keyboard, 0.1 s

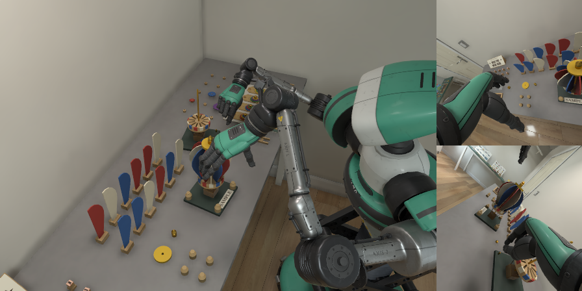R 43 843 1057, -24 92 -30, -39 -38 -84, 0, tips 15 39 124, 17 53 126, 6 44 74, -10 40 66, -21 39 60. L 28 632 618, 0 100 0, 99 0 15, 96, tips 15 12 123, 21 -106 124, 4 -106 125, -13 -107 122, -28 -104 102. Base. Camera 975, 0 68 74, 100 0 0

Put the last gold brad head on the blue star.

R> thumb 0 -3 0 index -1 1 0
